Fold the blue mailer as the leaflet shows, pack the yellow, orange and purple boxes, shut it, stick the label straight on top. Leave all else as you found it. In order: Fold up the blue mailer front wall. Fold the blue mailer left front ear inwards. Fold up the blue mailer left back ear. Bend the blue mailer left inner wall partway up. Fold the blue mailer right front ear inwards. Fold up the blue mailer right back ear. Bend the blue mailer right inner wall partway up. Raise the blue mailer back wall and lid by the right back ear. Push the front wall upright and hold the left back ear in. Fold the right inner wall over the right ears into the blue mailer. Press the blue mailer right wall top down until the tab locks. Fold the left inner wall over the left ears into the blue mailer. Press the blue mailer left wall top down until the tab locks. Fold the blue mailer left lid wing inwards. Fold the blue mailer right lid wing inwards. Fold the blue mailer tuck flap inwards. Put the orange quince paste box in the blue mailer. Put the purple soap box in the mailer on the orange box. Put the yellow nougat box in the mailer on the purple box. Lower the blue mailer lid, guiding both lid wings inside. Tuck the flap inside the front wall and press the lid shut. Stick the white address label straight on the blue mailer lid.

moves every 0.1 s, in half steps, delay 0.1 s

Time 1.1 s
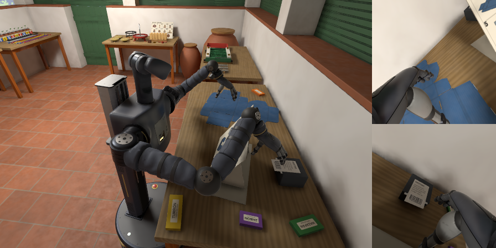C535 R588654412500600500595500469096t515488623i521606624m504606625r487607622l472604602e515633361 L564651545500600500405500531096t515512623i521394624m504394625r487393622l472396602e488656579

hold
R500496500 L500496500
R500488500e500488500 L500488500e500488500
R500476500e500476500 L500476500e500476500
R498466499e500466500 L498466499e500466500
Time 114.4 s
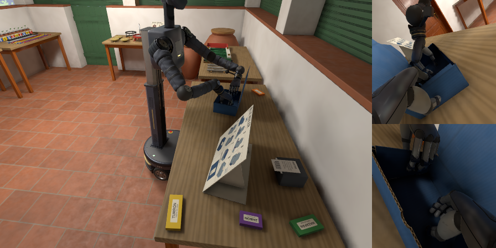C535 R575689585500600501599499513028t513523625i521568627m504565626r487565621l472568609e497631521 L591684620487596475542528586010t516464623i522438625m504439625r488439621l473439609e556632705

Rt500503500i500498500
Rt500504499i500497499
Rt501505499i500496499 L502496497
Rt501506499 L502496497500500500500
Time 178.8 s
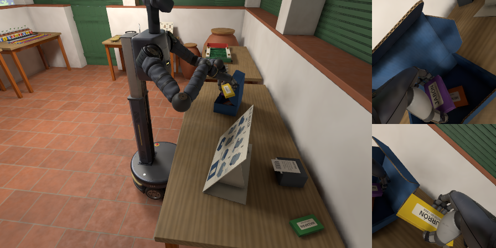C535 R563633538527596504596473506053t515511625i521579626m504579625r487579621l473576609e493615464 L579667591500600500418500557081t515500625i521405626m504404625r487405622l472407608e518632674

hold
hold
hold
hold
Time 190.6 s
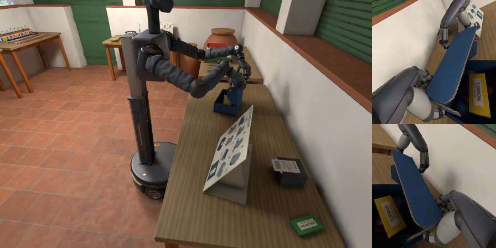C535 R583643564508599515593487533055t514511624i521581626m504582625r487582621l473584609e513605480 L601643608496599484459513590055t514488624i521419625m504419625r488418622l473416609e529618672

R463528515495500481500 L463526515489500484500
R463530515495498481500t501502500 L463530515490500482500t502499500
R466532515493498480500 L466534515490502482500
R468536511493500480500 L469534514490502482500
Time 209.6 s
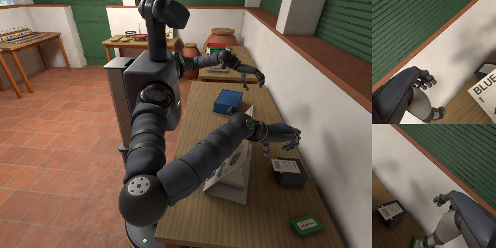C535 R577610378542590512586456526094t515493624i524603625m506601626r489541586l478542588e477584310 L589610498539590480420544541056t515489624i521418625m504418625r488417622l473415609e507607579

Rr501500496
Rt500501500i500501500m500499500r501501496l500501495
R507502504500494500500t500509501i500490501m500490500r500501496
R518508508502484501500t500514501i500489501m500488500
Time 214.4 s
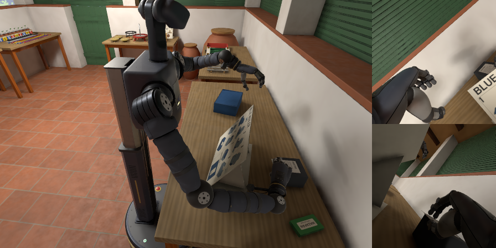C535 R603674415537553577523415548010t515535624i523560625m506559625r490540566l478539560e510646358 L589610498539590480420544541056t515489624i521418625m504418625r488417622l473415609e507607579

Rt500503500i500495500m500495500
Rt500505500i500495500m500496500
Ri500495500m500495500
Rt500502499i500498499m500499499
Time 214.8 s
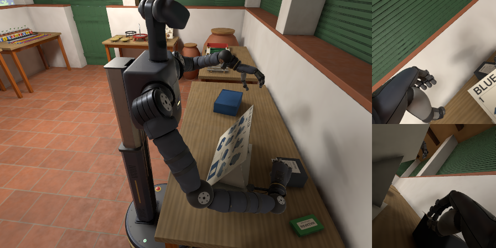C535 R603674415537553577523415548002t516537625i524555626m506554625r490540566l478539560e509646358 L589610498539590480420544541056t515489624i521418625m504418625r488417622l473415609e507607579

R499500502t500508497i499497498m500498498r500500499l501500498
Rt501514495i498495497m499496497r500500497l501500497
R500498500t501514494i498494497m499495497
R500490500t502514495m499494498r500500497l501500497
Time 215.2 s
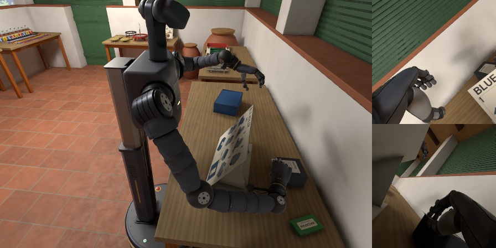C535 R603674415537553577523415548000t515538624i523554625m506553625r490540564l479539558e509646358 L589610498539590480420544541056t515489624i521418625m504418625r488417622l473415609e507607579

R503480499i499494498r500500497
R506468497r500500497l500500498
R513456498r500500497l500500498
R520446498l500500498
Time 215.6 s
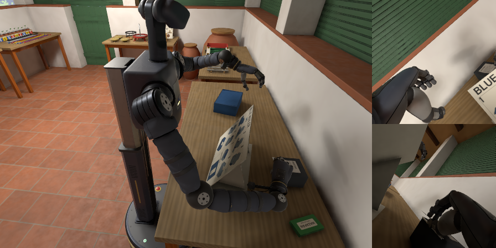C535 R604669415536553577523415548000t515539624i523553625m505552625r490540561l479539555e509646356 L589610498539590480420544541056t515489624i521418625m504418625r488417622l473415609e507607579

R525438496t501510496i499494498m500496497r500501497l500501498
R525432496m500495497l500501498
R521432496e518474481
R513438498r499501499l500501499e513476478
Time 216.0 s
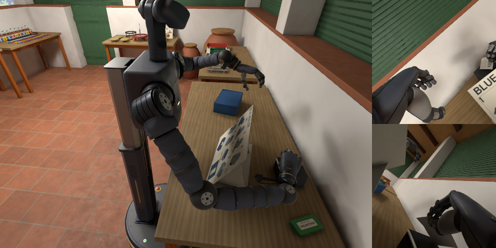C535 R609656415536553577523415548000t516541623i524552625m506552624r490541557l479540552e513642354 L589610498539590480420544541056t515489624i521418625m504418625r488417622l473415609e507607579

R504442498502500501500
R501444487509506512500
R500444477516512523500t500510496r500502499l500501499
R497454473519512527500
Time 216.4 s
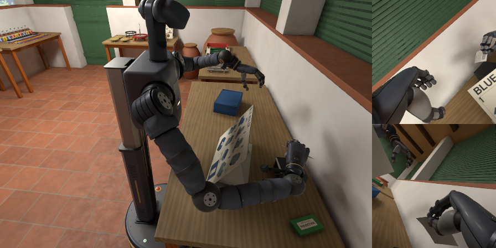C535 R611643413536552577527415545000t516541623i524552625m506552624r490541557l478541551e513637348 L589610498539590480420544541056t515489624i521418625m504418625r488417622l473415609e507607579

R497462470521514528500e476498477
R494468471521514528500e471500478
R491476472521512528500e470498476
R488480470522512527500e467502481
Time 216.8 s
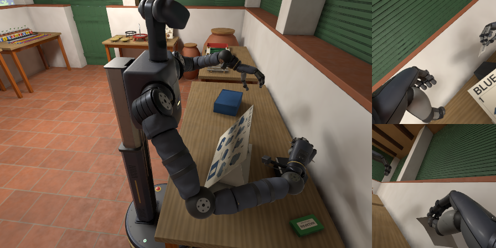C535 R610633407533548581549418528000t516541623i524552625m506552624r490543556l478542551e508636342 L589610497539590480420544541056t515489624i521418625m504418625r488417622l473415609e507607579

R486486469522514527500e464504482
R484490468521514528500e464498474
R481492466521512528500e461496475
R479494465522512527500e459498478
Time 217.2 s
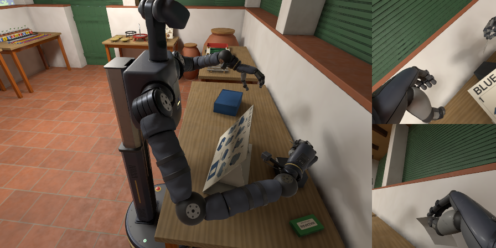C535 R607630400532541585568427510000t516541623i524552625m506552624r490543556l478542551e500636337 L589610498539590480420544541056t515489624i521418625m504418625r488417622l473415609e507607579

R478496462522512527500e459494476
R475498460522510527500e458492477
R475498460520510526500e456488476
R477500464517510522500
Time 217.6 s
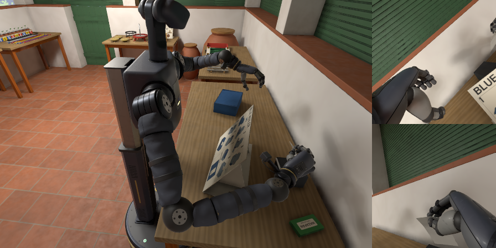C535 R602628392532533589582443492000t516541623i524552625m506552624r490543556l478542551e491634332 L589610498539590480420544541056t515489624i521418625m504418625r488417622l473415609e507607579

R481500468515508518500
R490500482508504510500
R498500496502500504500
hold
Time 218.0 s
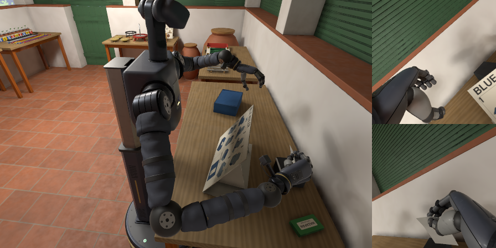C535 R598628385533528590587455481000t516541623i524552625m506552624r490543556l478542551e484632328 L589610497539590480420544541056t515489624i521418625m504418625r488417622l473415609e507607579

hold
hold
B499500497
B497500493
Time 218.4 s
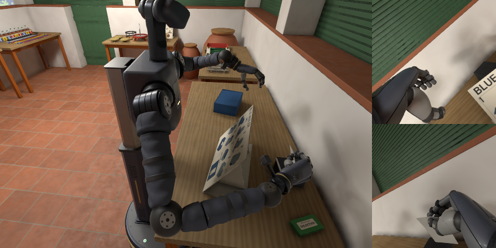C535 R598628385533528590588456482000t516541623i524552625m506552624r490543556l478542551e485631328 L589610498539590480420544541056t515489624i521418625m504418625r488417622l473415609e507607579

B494500487
B492500481
B490500476
R497500498 B488500472
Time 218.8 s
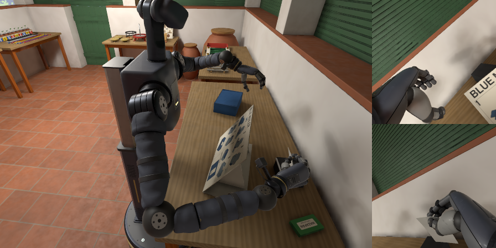C535 R593628381536528589587456478000t516541623i524552625m506552624r490543556l478542551e478631327 L588611493538590478422544544056t515489624i521418625m504418625r488417622l473415609e509607577

Rt499509497i498493497 L499500497 B486500467
B485501461
R498498499 B483501456
B480501453
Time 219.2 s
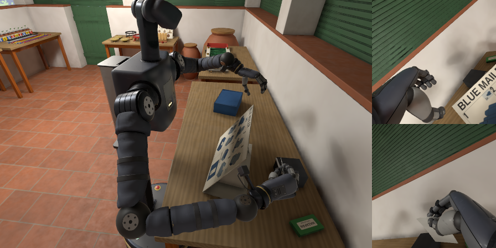C535 R579628368545528585584456470000t515541623i523552625m506552624r490543556l478542551e459631327 L586611480536590474427544552056t515489624i521418625m504418625r488417622l473415609e517607572

R498500499 B478501450
B477501445
B475501441
B474502437
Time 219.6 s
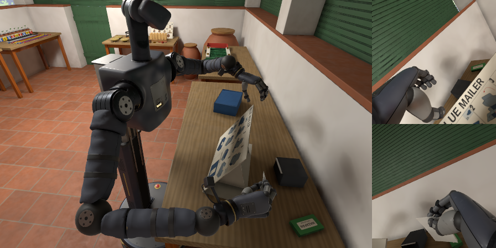C535 R555628351558528577578456457000t515541623i523552625m506552624r490543556l478542551e430631330 L580610461531590469436544563056t515489624i521418625m504418625r488417622l473415609e526607563

B472502433
R498498499 L498498499 B471502431
R497498501 B470502429
B469502426
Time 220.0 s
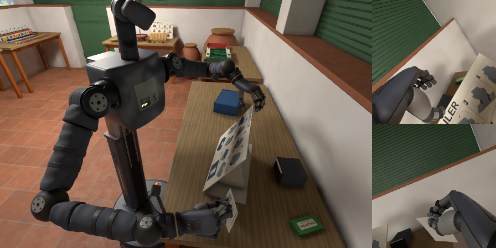C535 R520628336573528563568456441000t515541623i523552625m506552624r490543556l478542551e393631341 L567610438524590464450544575056t515489624i521418625m504418625r488417622l473415609e536607549

B468502423
L500500500 B467503421
B466503419
B466503419
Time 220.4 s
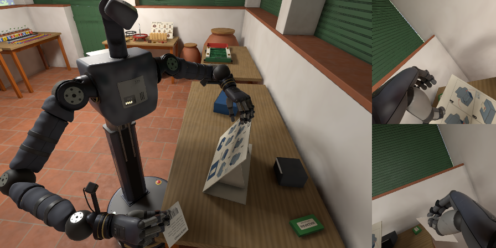C535 R477628327586528544552456427000t515541623i523552625m506552624r490543556l478542551e355631363 L547610416515590459470544585056t515489624i521418625m504418625r488417622l473415609e543607531

R499498502 B466503419
R502500501500502500500 B466503417
R502500501 B465503417
B465503417
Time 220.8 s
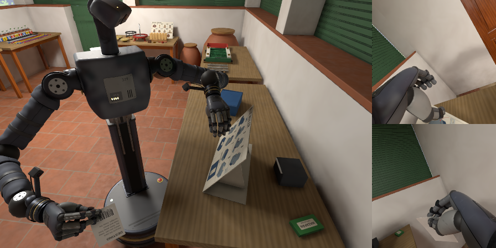C535 R430628330594528520531456416000t515541623i523552625m506552624r490543556l478542551e321631396 L520610397504590456493544590056t515489624i521418625m504418625r488417622l473415609e546608510

B465503418
B466503418
B467503420
B467503421
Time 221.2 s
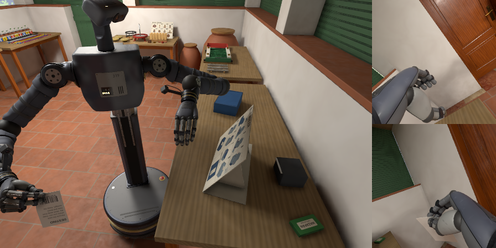C535 R384628346596528495508456411000t515541623i523552625m506552624r490543556l478542551e296631437 L489610387492590457516544588056t515489624i521418625m504418625r488417622l473415609e543608489

B467503423
B468503425
B470503428
B471503431
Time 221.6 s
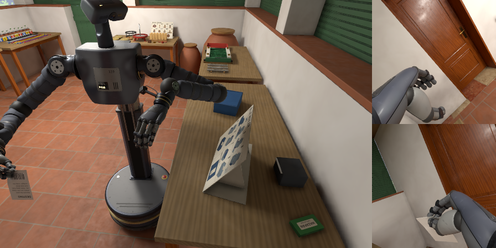C535 R347628370592528471486456411000t515541623i523552625m506552624r490543556l478542551e284631481 L458610385482590460537544582056t515489624i521418625m504418625r488417622l473415609e536608470

B472503434
L503500499 B473503437
B475503441
B477502447
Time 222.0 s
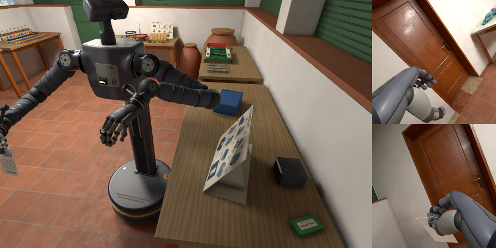C535 R319628399583528452467456417000t515541623i523552625m506552624r490543556l478542551e282631521 L431610389474590465554544572056t515489624i521418625m504418625r488417622l473415609e525607456

B478502451
R504500498 B480502454
B482502458
R501500498500498500500 B483502463
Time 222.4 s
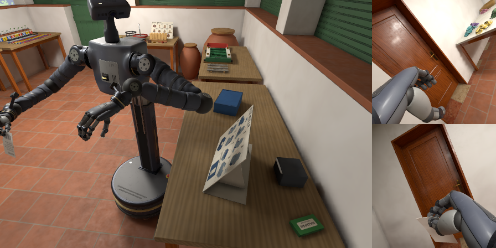C535 R303628425574528438453456424000t515541623i523552625m506552624r490543556l478542551e286631551 L412610396468590470565544562056t515489624i521418625m504418625r488417622l473415609e515607446

B485502468
L503500499 B488502473
B490501477
B492501481
